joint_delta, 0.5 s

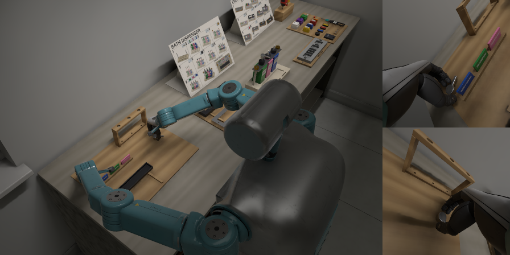R joints 88 18 -107 63 -130 59 -94, 662 -167 32, 0 0 -100, 93 -36 0, 33, tips 15 23 124, 24 71 125, 7 71 126. L joints 88 18 -111 41 99 -30 6, 704 187 33, 0 0 -100, -95 32 0, 33, tips 15 -23 124, 24 -71 125, 6 -71 125. Torso joints 292. Base. Camera -81 561 1139, 41 -56 -72, -80 -60 1

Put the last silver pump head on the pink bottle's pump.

R490494497486495490502489t500507501i500492500m500491500 L485491510478504504482488t500491500i500509500m500508500 B500500500
